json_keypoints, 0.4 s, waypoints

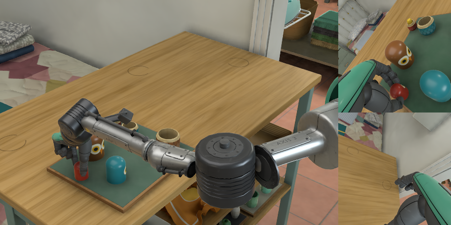R 594 16 355, 0 0 -100, 100 0 0, 96, tips 15 -12 123, 21 106 124, 4 106 125, -13 107 122, -28 104 102. L 444 645 46, 0 0 -100, -100 8 0, 25, tips 15 -27 124, 24 -67 125, 6 -68 125, -10 -40 65, -21 -39 59. Camera -470 881 753, 77 -39 -52, -44 -90 3
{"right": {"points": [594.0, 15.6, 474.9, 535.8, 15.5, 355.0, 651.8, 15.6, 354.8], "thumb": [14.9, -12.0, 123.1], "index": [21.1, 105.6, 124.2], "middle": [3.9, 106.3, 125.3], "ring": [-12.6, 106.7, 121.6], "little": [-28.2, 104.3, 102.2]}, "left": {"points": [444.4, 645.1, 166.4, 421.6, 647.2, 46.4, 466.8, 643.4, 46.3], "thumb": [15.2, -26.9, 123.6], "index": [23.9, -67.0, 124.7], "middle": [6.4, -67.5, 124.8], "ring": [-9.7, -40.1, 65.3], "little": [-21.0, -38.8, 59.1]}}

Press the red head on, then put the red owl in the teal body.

{"right": {"points": [593.9, 15.5, 475.1, 535.8, 15.5, 355.2, 651.8, 15.5, 355.0]}, "left": {"points": [456.8, 634.2, 234.8, 442.5, 635.6, 114.8, 471.1, 633.2, 114.8], "thumb": [18.3, -55.2, 114.5], "index": [22.2, -53.1, 120.8], "middle": [5.3, -53.5, 119.8], "ring": [-9.7, -40.0, 61.1], "little": [-19.9, -38.8, 55.0]}}
